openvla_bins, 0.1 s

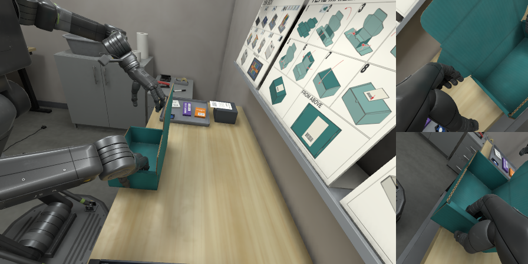R -209 150 559, -13 82 56, -3 -56 83, 3, tips 15 38 123, 20 57 124, 4 57 124, -13 57 121, -27 57 109. L -195 -99 706, -10 83 55, -96 -22 17, 79, tips 15 0 124, 21 -93 126, 4 -94 125, -12 -93 122, -28 -95 107. Base. Camera 1303, 13 -83 -55

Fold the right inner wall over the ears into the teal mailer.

127 128 128 128 128 128 0 128 128 128 128 128 128 128 128 128 128 128 128 128 128 128 130 121 133 130 117 119 209 128 128 128 128 128 128 128 128 128 128 128 128 128 128 128 128 128 128
